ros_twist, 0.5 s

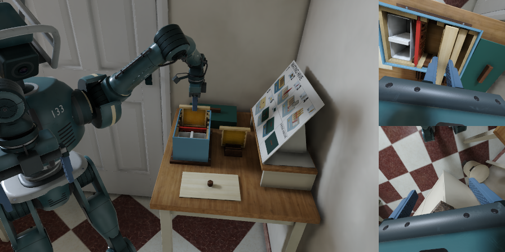R 347 -63 344, 0 0 -100, 0 100 0, 110. L 91 615 190, 0 0 -100, -68 73 0, 19. Base. Camera 844 -97 762, -62 56 -54, 66 75 1

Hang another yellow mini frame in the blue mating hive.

right_twist: {linear: {x: 0.000, y: 0.000, z: 0.000}, angular: {x: 0.00, y: 0.00, z: 0.00}}
right_gripper: {position: 0.110}
left_twist: {linear: {x: -0.001, y: 0.001, z: -0.113}, angular: {x: 0.00, y: 0.00, z: 0.00}}
left_gripper: {position: 0.000}
cmd_vel: {linear: {x: 0.000, y: 0.000}, angular: {z: 0.000}}
